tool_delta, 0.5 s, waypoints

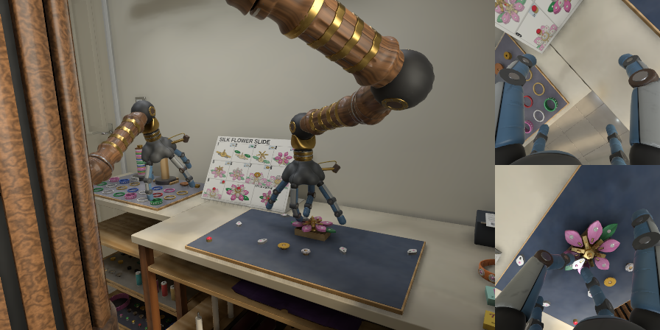R 164 394 1029, 0 100 0, -59 0 -81, 23, tips 0 -21 179, 129 0 170, 0 22 179, -128 0 171. L -309 326 1263, 19 94 28, 83 0 -55, 195, tips 0 110 179, 110 0 179, 0 -110 179, -110 0 179. Base. Camera 470, -1 21 98, 100 4 0

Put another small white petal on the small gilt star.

R500500490500500500501t500499500i517500488m500501499r482500488 L500500500 B500500500
